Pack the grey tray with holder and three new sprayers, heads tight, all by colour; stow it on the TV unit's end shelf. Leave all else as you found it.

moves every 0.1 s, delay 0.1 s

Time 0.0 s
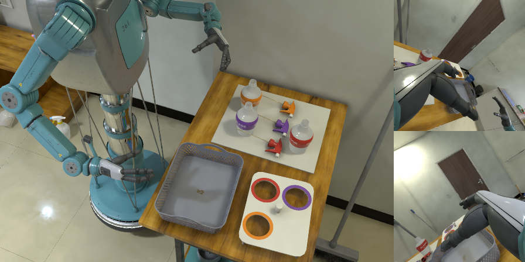C550 R461777448590511542543477413096t515488623i521606624m504606625e363738485 L515752546448515416415478548096t515512623i521394624m504394625e457752634

hold
R503498499500500502500 L503500498501499500500t500494501i500506501m500506500
R508494497499500505500 L508499496502498499500t500489501i500511501m500512500
R516488493498501509500 L516498491504495497500t500489501i500512501m500512500
R524482489497502515500 L525498486507492496500t500488500i500512500m500512500
R533474485496502521500 L534496480510490495500t500488500i500511500m500512500
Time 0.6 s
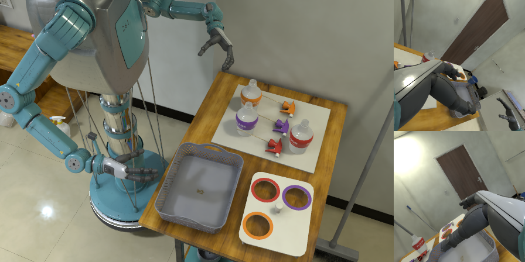C550 R466774446589520540544479413096t515488623i521606624m504606625e362736482 L520752543453521414412478543080t515501624i521406626m504405625e459752633

R541468482495502525500 L543495475512487494500t500488500i500511500m500512500
R547465479495503528500 L549495471513485493500t500487500i500511500m500512500
R548465479494504529500e537460411 L551495469514485492500t500489500i500510500m500511500e534489466
R544469483494503527500e550463424 L552495469515484492500t500492499i500505499m500503499e538482469
R537474487495502523500e554462439 L552495469515484492500t500501500i500502500m500502500e542474474
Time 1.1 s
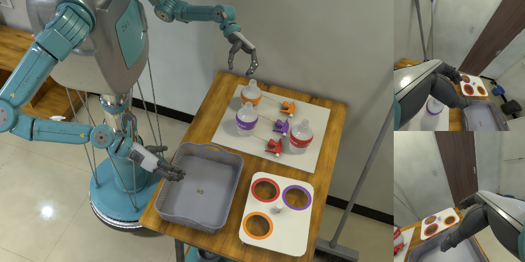C550 R488758436571562533547493412096t515488623i521606624m504606625e368720447 L545750529478545413403482516045t515483624i521423626m504423625e475748619

R527480489496502517500 L550495470514484492500t500498500i500502500m500502500e543468474
R518486491497501511500 L550496471514484492500t501489499i500509499m500505500e536468464
R509493494499501506500 L545496473513486493500t500498500i500502500m500502500e524472457
R503497497499501503500 L536496477511488494500t500492499i500505499m500503499e516474457
L526498483508491496500t499504500i500496500m500499500e510478467
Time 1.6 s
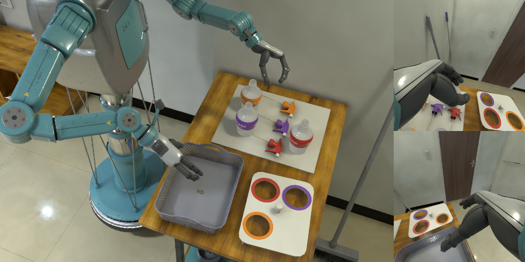C550 R498751432555579528546500411096t515488623i521606624m504606625e389704426 L572749514507566425401495487035t516477624i521429625m504426625e494733602

L518499489505494497500i500497500e508482478
L510501494503496498500t500505501e505490489
L504500498e502496496
hold
hold
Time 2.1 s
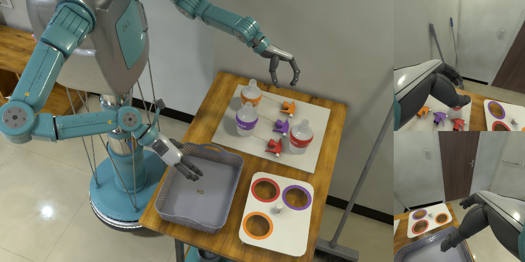C550 R498751432555579528546500411096t515488623i521606624m504606625e389703426 L579748510515570431402500479040t515481624i521426625m504426625e498725592

hold
R500502500e498509503 L500502500
R500507500e495525508 L500507500e496510495
R500513500e495538512 L500513500e493519492
R500518500e496545514 L500519500e493525491
R500524500e497548515 L500524500e493528492
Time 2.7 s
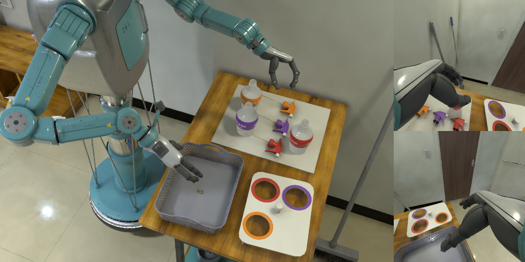C550 R498754432555579528546500411096t515488623i521606624m504606625e388712429 L579751510515570431402500479040t515481625i521426625m504426625e497729590

R501527500e498547515 L500527500e494528492
R500524500e499540512 L500525500e496526494
R500521500e500534509 L500521499500500500500e497524495
R500519500e500531507 L500519500e498524496
R500519500e501531507 L500520500e498525496
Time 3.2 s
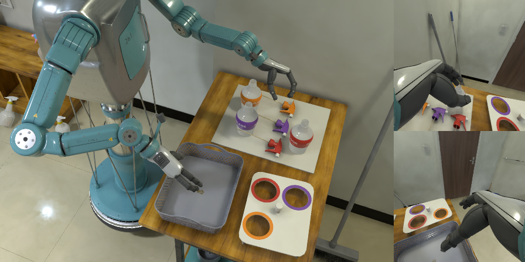C550 R498767432554579528546500411096t515488623i521606624m504606625e387735436 L579764510515571431402500479040t515481625i521426625m504426625e494743587

R500521500e501532508 L500521500e498525496
R501521500e501532508 L500521500e498525496
R500521500e502531508 L500521500e498525496
R500521500e501530508 L500521500e498525496
R500520500e502529508 L500520500e498524496
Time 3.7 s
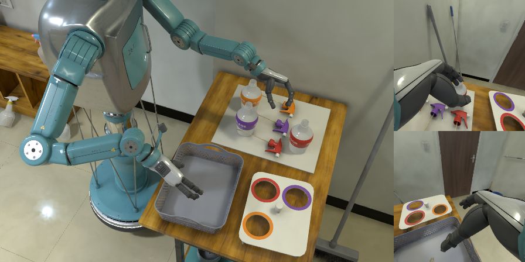C550 R498778432555579528546500411096t515488623i521606624m504606625e388752440 L579775510515571431402500479040t515481625i521426625m504426625e493757585

R500520500e502529508 L500520500e498524495
R500520500e502530508 L500520500e498524495
R500520500e503531510 L500520500e497525494
R500519500e504532511 L500518500e497524493
R500515500e504530509 L500515500e497524493
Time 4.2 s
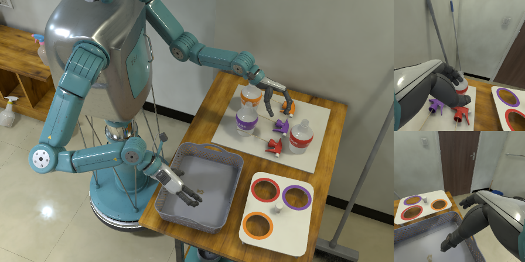C550 R498789432554579528546500411096t515488623i521606624m504606625e389768445 L579786510515571431402500479040t515481625i521426625m504426625e491770582

R500510500e505526508 L500509500e497519492
R500503500e504516508 Le497509493
Re502506505
hold
hold
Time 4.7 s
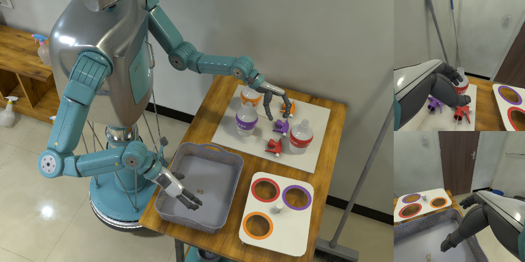C550 R498793432555579528546500411096t515488623i521606624m504606625e391778449 L579790510515570431402500479040t515481625i521426625m504426625e490777579

hold
B501499498
B506493489
B514483473
B522473456
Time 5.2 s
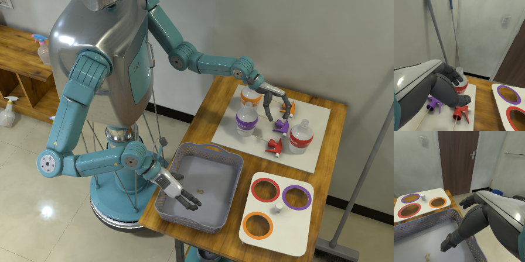C550 R497793430555579527544500410096t515488623i521606624m504606625e390778448 L579790507514570430402500480040t515481625i521426625m504426625e491777577

B527465443
B530460437
B531460437
B528464442
B522471453
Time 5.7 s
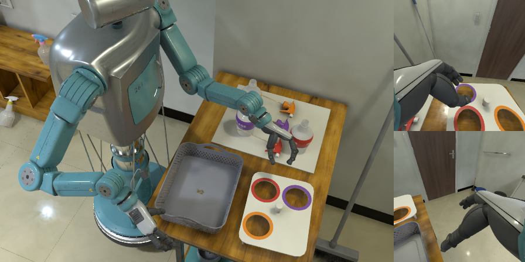C550 R478793394559579515525500403096t515488623i521606624m504606625e378778434 L574790453499571429400500501040t515481625i521426625m504426625e503777540

B515481468
B507492486
hold
R501499502500500500500
hold
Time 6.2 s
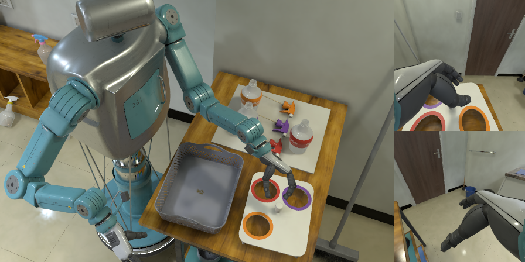C550 R467793378561579509515500401096t515488623i521606624m504606625e370778429 L568790427492571430401500511040t515481625i521426625m504426625e506777521

hold
hold
hold
L502504504
L504509507e506505510
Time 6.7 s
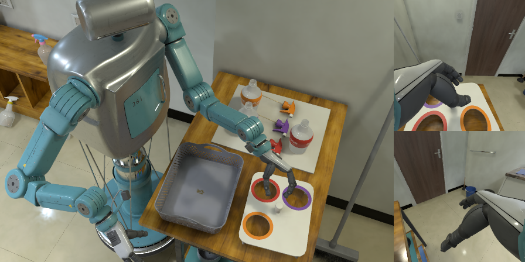C550 R467793379561579509515500401096t515488623i521606624m504606625e370778429 L568790428492571430401500511040t515481625i521426625m504426625e506777521

L508516513e513507520
L511522519e517508527
L512525522e517507530
L511525521500501500500e517505528
L509519516e513503521
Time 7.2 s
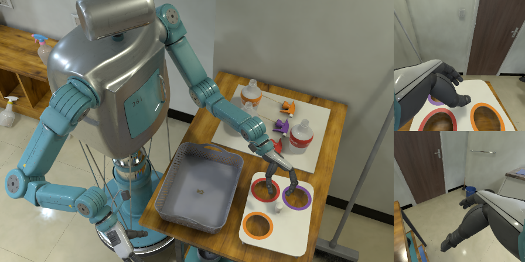C550 R467793379561579509515500401096t515488623i521606624m504606625e370778429 L572799435492571430401500511040t515481625i521426625m504426625e512780532

L506513510e508501513
L503506504e504500506
hold
hold
hold
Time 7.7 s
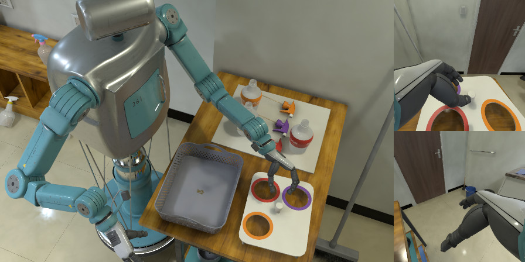C550 R467793379561579509515500401096t515488623i521606624m504606625e370778429 L575805440492571430401500511040t515481625i521426625m504426625e516781538

L500504498t500499499i500501500m500501500
L500510495t500499499
L500518490t500499500
L500523487
L499523486e501492487
L499518487t500498500i500502500m500502500e504490488
